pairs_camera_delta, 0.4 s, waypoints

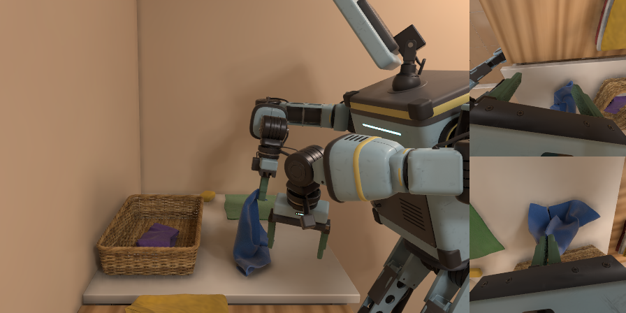R 82 120 1160, -15 97 17, 1 17 -98, 4. L 136 202 859, -4 89 46, -96 -16 22, 99. Base. Camera 1337, 3 -97 -22

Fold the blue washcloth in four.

R: position x=-30 y=+33 z=+88 rotation rx=+4.0 ry=+0.9 rz=-2.2 grip=-4 | L: position x=+16 y=-15 z=+72 rotation rx=-3.5 ry=+0.3 rz=-0.4 | base forward=+0 left=+0 turn_left=+0.0
